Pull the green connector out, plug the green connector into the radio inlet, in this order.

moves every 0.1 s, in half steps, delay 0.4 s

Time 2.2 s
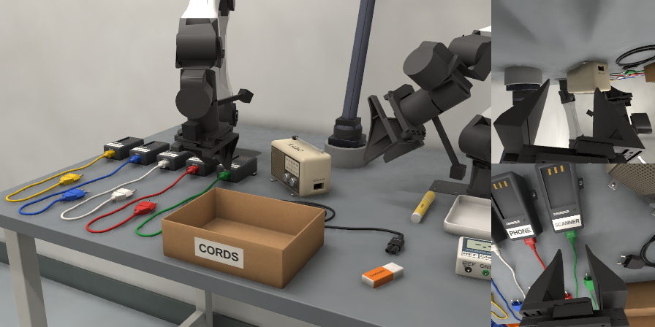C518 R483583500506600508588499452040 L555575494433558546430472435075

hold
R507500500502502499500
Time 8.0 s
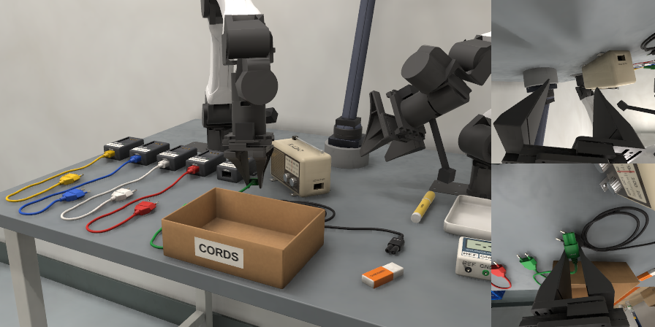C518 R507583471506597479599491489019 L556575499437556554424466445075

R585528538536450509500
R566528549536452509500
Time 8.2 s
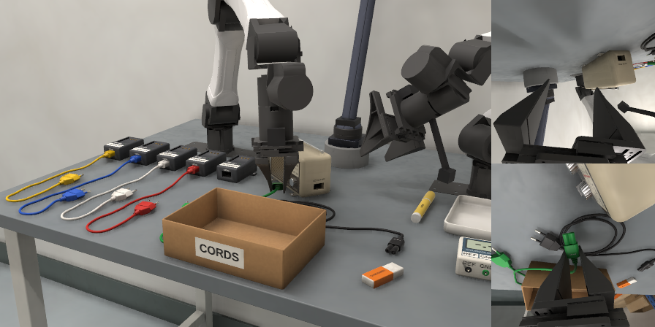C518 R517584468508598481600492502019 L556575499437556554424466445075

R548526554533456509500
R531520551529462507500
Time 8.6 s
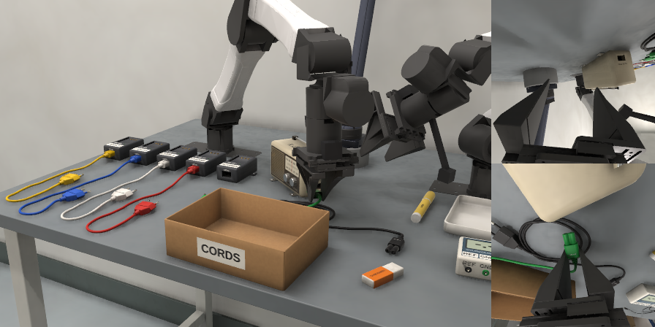C518 R532587468507599492597494523019 L556575499437556554424466445075

R514486524503492493500
R514484520
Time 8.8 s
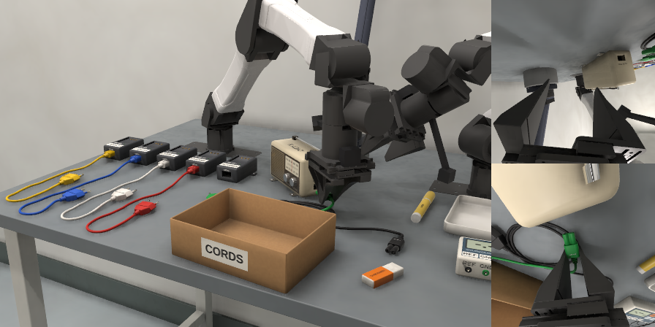C518 R535589471506600498595495531019 L556575499437556554424466445075

R511486522
R514478512496498491500
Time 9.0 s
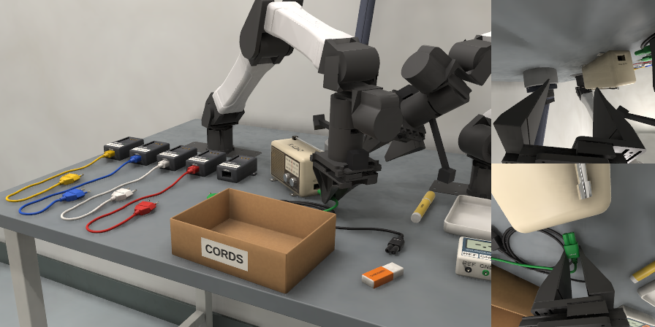C518 R536589473505600502593495536019 L556575499437556554424466445075

R518472505
hold
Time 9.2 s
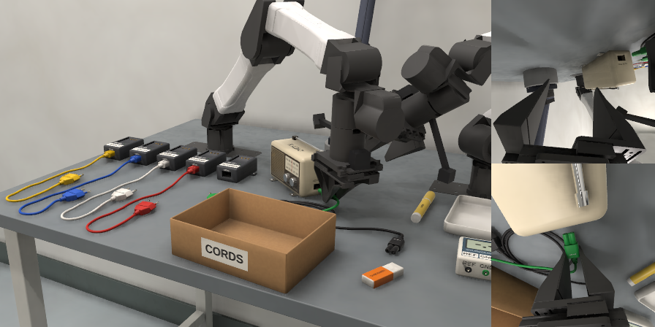C518 R536590474504600503593495536019 L556575499437556554424466445075

hold
hold
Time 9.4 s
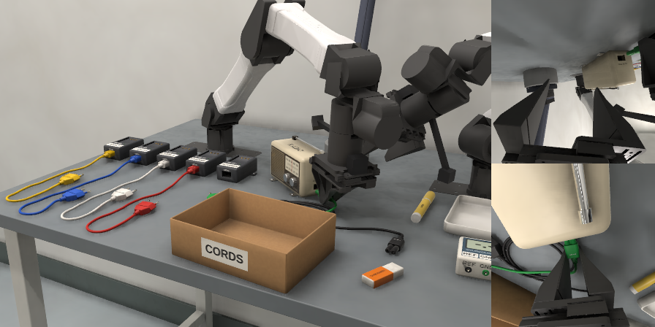C518 R535591476503600505593495536019 L556575499437556554424466445075

hold
R516478501
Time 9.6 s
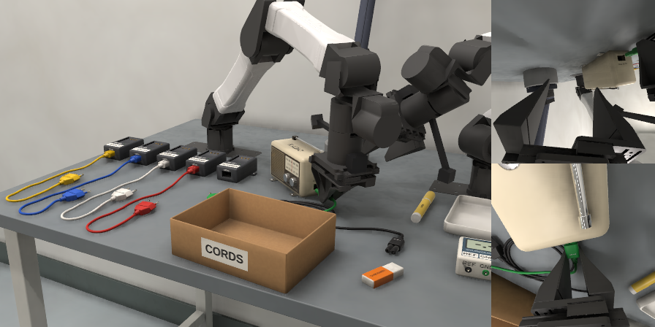C518 R535590476504600504593495536019 L556575499437556554424466445075

hold
R517478503
R517476510494500492500
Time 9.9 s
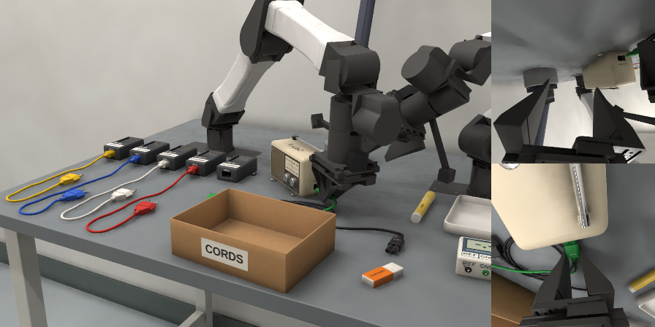C518 R536590476504600504593495536019 L556575499437556554424466445075

R519476516
R519474521
R519474516493502490500
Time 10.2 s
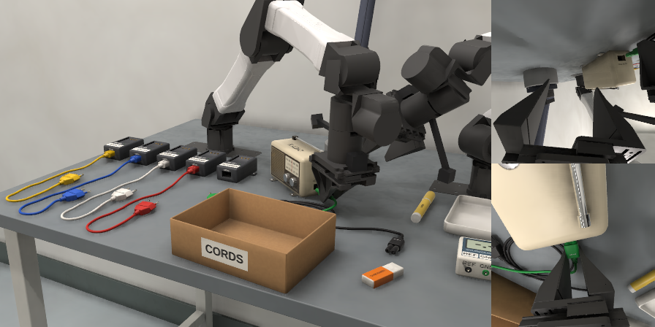C518 R535590476504600504593495536019 L556575499437556554424466445075

hold
R518478502
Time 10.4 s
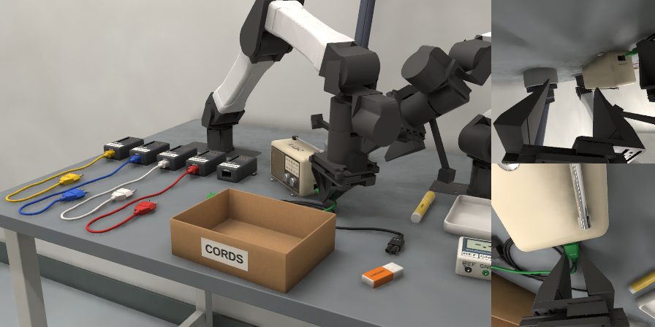C518 R535590476504600504593495536019 L556575499437556554424466445075

hold
hold
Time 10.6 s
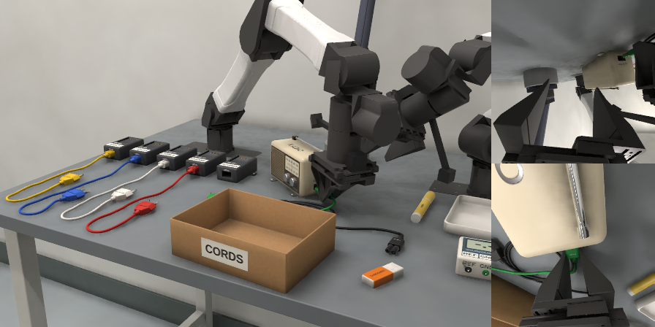C518 R536590478504600505593495537019 L556575499437556554424466445075

R515480504
R513480508
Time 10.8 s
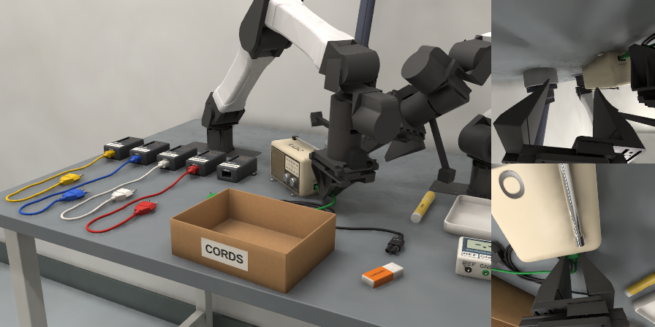C518 R536590479504600504593495537019 L556575499437556554424466445075

R511480512
R512478511
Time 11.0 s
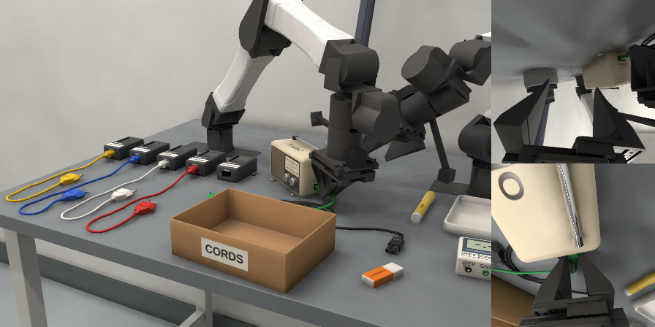C518 R536590479504600504593495536019 L556575499437556554424466445075

R514478510
R514478512
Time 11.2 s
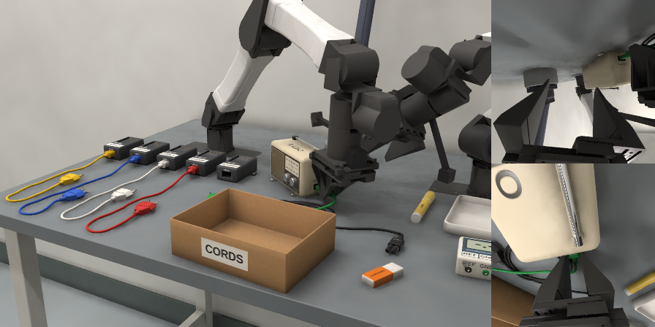C518 R536590479504600504593494536019 L556575499437556554424466445075

R511480519497500492500
R507480527502500496500
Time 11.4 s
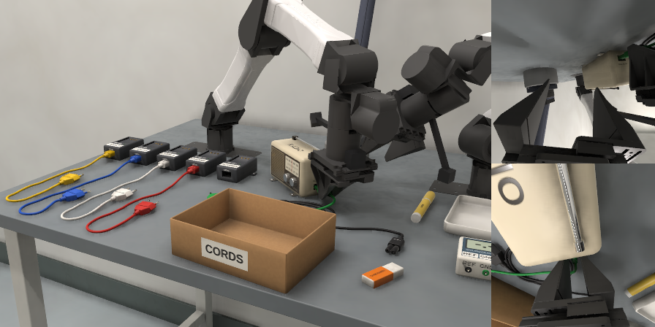C518 R535590480504600504593495536019 L556575499437556554424466445075

R505480528
hold
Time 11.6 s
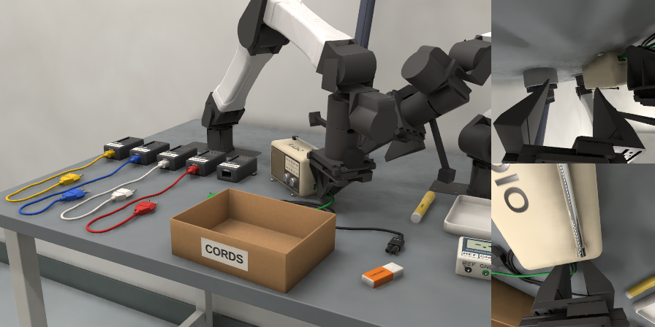C518 R535590481504600504593495536019 L556575499437556554424466445075

R506482523
hold
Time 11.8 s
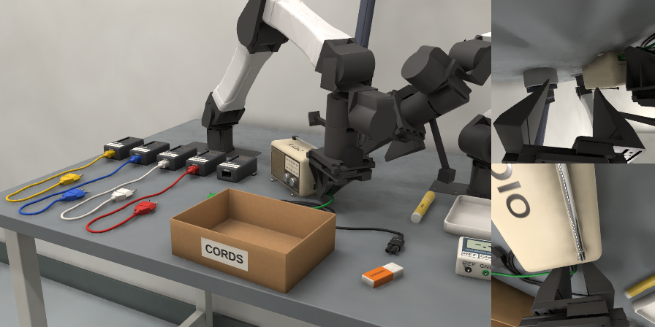C518 R535590481505600503593494536019 L556575499437556554424466445075

R504482524505500497500
R495480538511500502500
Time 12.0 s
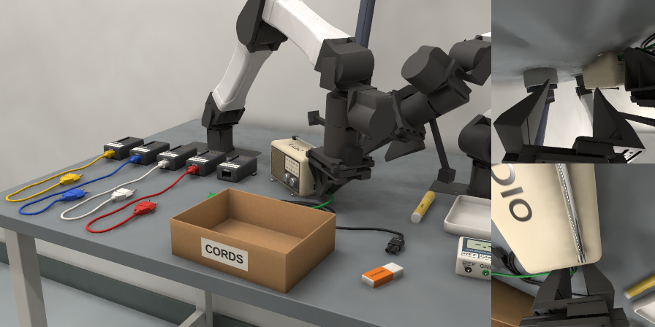C518 R535590482505600504593494536019 L556575499437556554424466445075

R480480555520498511500
R468476579530498518500
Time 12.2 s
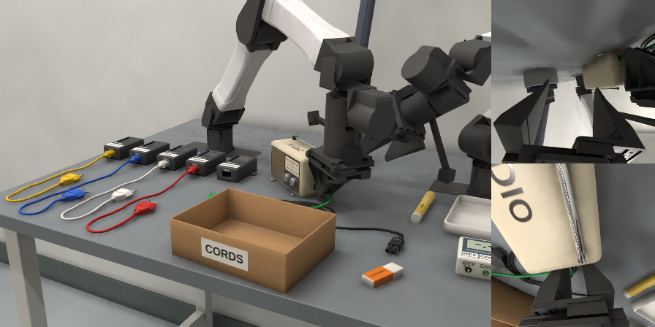C518 R535590482505600503593494536019 L556575499437556554424466445075

R458472600542498525500
R456470604543498526500
R457472599542498525500
R464480577534498520500
R474490553526500516500
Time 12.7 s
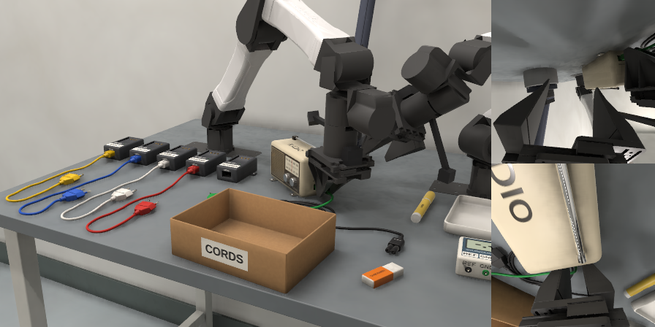C518 R535590482504600504593494537019 L556575499437556554424466445075

R484492526516500508500
R496494505505500504521
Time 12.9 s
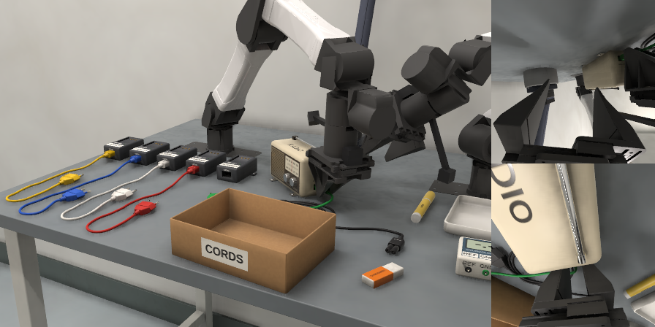C518 R535590483504600504593495537019 L556575499437556554424466445075

R498492501504500502500
R498492501
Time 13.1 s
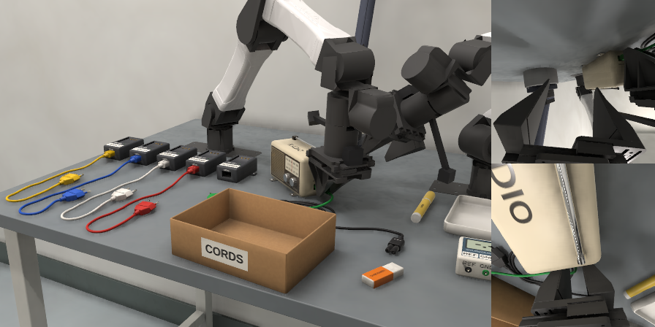C518 R534590483503600504593495537019 L556575499437556554424466445075

R502496499
R502498499
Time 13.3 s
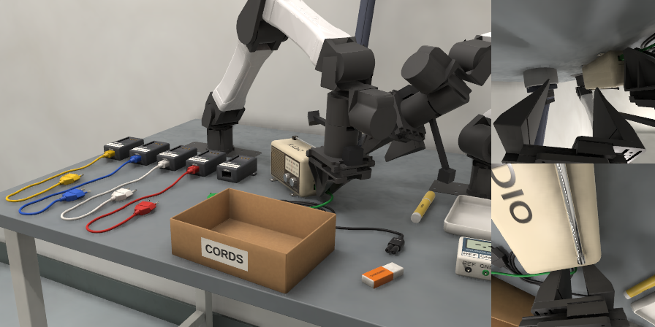C518 R534590482503600504593496537019 L556575499437556554424466445075

R503490500501500502500
R502478496500502503500
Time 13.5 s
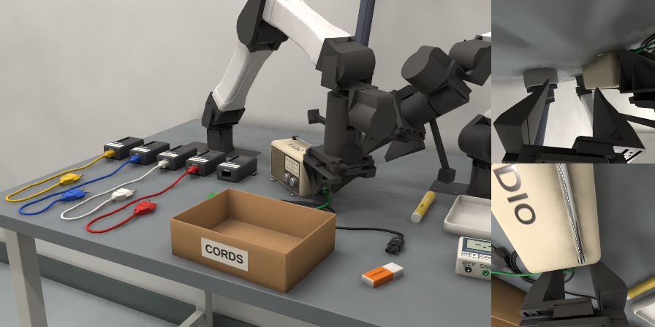C518 R534589482503600504593496537040 L556575499437556554424466445075

R495458486494506502500
R483436473487510499500
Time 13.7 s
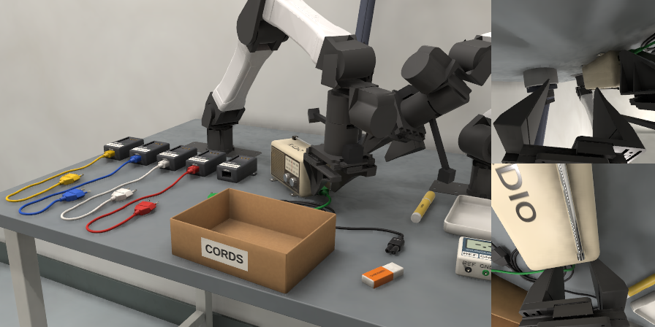C518 R534589482503600504593496537040 L556575499437556554424466445075

R455428461476514497500
R424424448467516494500 L498500504
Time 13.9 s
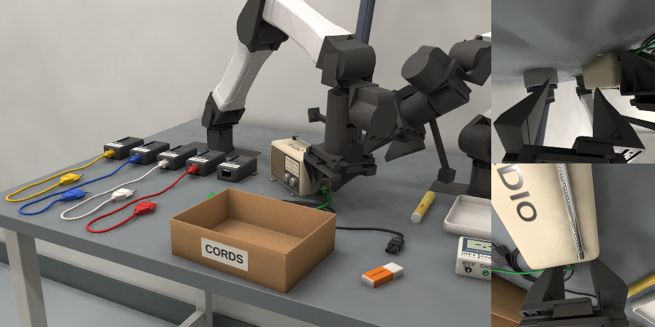C518 R534588482503600504593496537040 L556575499437556554424466445075

R394422443455522492500 L493490483501506494500
R376430445448524492500 L483480455500508486500
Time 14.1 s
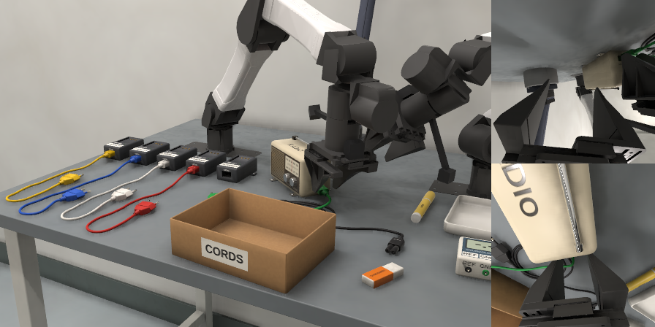C518 R534586481503600503593496536040 L556575499437556554424466445075

R377448450445524492500 L458472427498512477500
R386466456444522493500 L428468409498520472500
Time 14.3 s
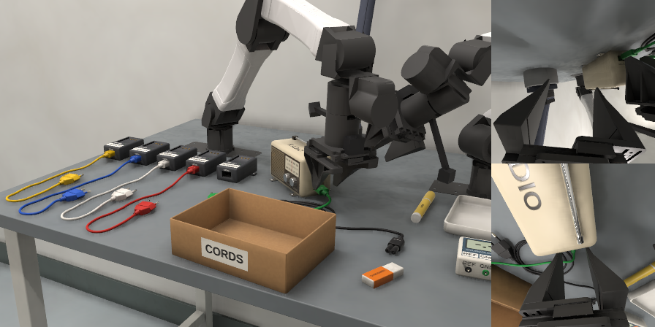C518 R531583479504600499594496534040 L556575499437556554424466445075

R394478460442520494500 L409490412498528472500
R398480462441520493500 L405518427501532470500
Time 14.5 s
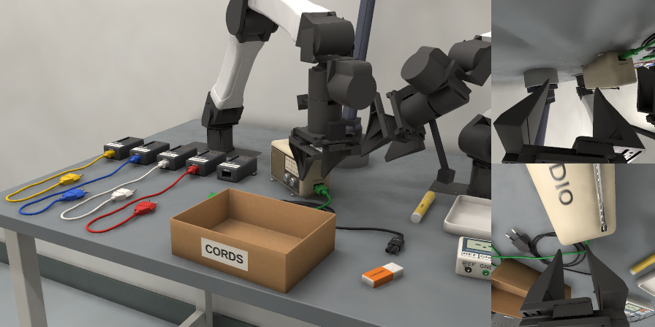C518 R522577476506599490596497526040 L555576497439558554422469445075

R410480466443518491500 L414540458508532473500
R425476467445516492500 L427548483512530479500
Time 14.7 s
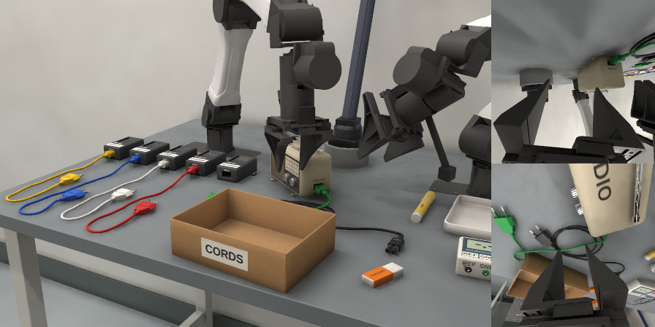C518 R512575475506598479598498520040 L550573489444563554420475445075

R449478470453510492500 L441544495511524488500
R472480474463504492500 L452534502509518496500
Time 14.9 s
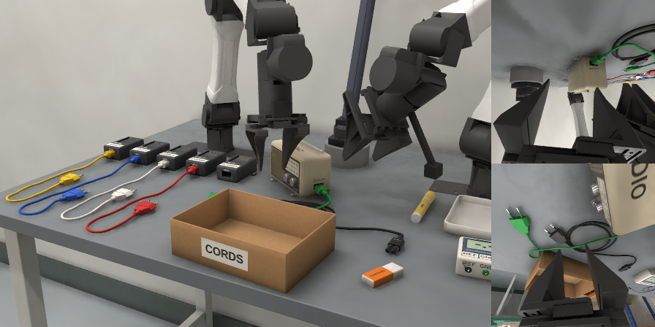C518 R504575475506595470599498514040 L541573482452567557415482451075

R488482476473500492500 L465520505507514503500
L472508505505510507500
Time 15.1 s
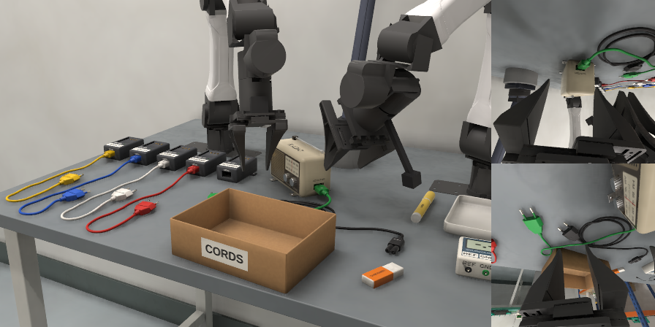C518 R498574475506591460600497508040 L535577479460568562411488456075

L477500506
hold
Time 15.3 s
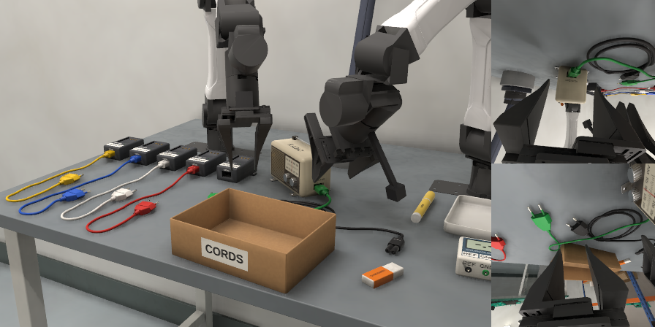C518 R494574474506588452600497506040 L531582478465568564409492459075

hold
hold
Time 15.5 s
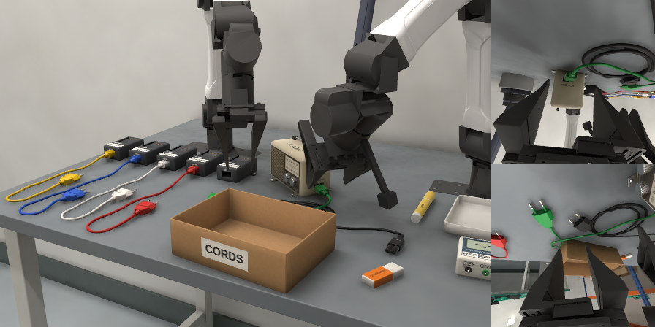C518 R494573473506586449600496505040 L530583478467568565408493461075

L482506513503508505481
R500490497 L481520521504512502467
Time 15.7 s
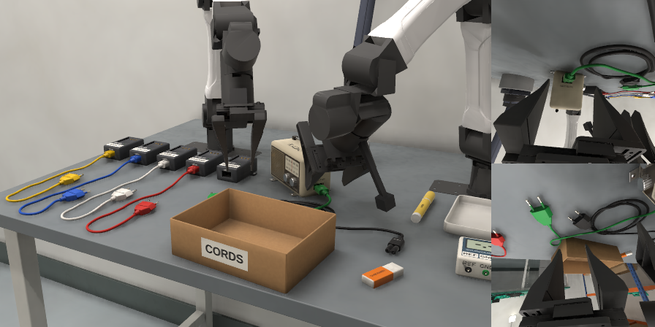C518 R494573472506585448600496505040 L530583478467568566408492461075

L490536531508516497500
L499546537510514493492
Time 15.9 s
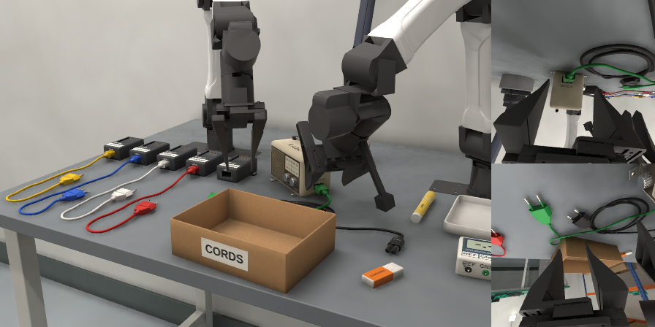C518 R494573472507585448600496505040 L529583478467568566408492462075

L501538533510508493500
L500526527508502494500
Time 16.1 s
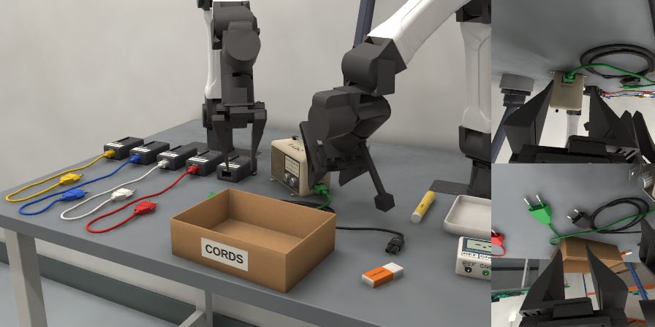C518 R494573472507585448600495505040 L529584479468567566408493463042

hold
hold
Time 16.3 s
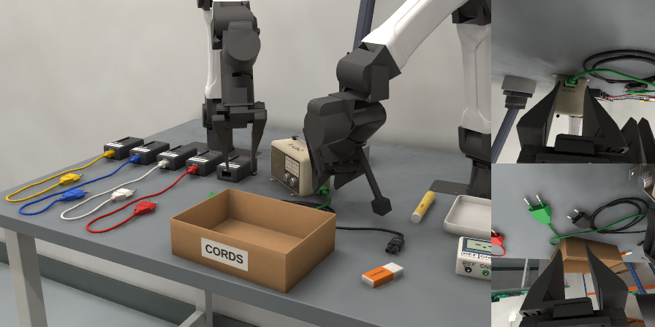C518 R494573472507585448600495505040 L530587481472567569406496466034

hold
L505512514507500495466
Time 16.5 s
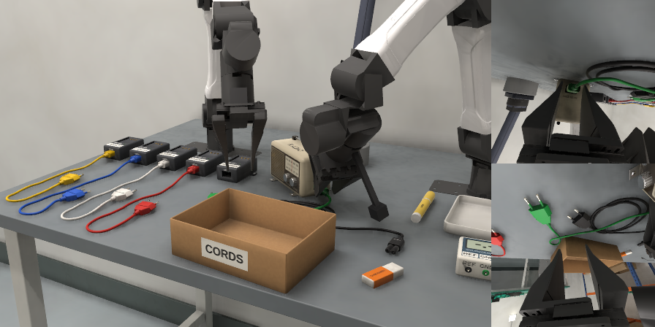C518 R494573472507585448600495505040 L530589483474567569406498467034

L505512514
hold
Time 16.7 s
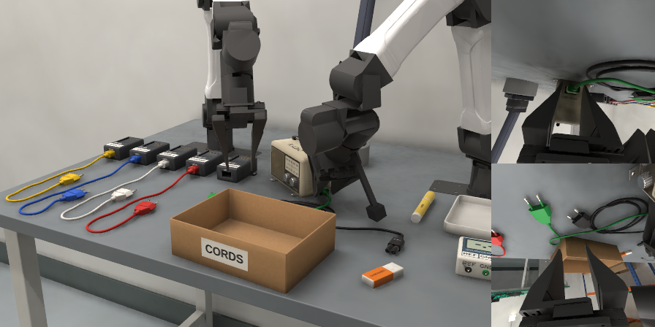C518 R494573472507585448600495505040 L529589483474567569406498467034

hold
L503508518508500497500
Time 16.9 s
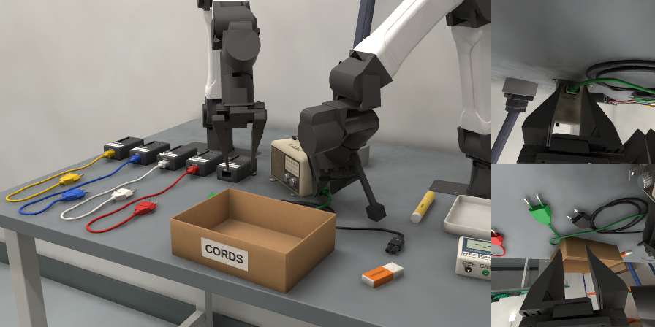C518 R494573472507585448600495505040 L529589483474567569406498467023

L494488541516504506500
L485466569526506513500
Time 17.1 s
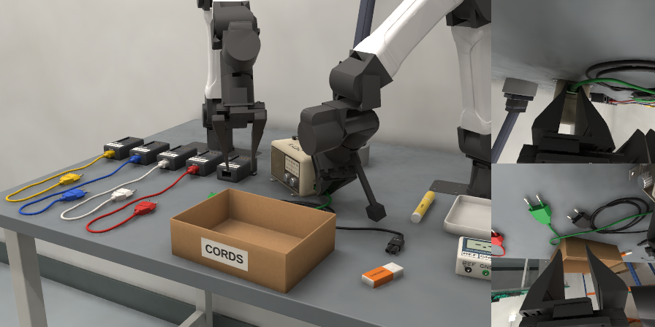C518 R494573472507585448600495505040 L529589483474567569406498467019

L480446600540510518500
L475428628553514524500
L473410653568520528500
L473390678582526533500
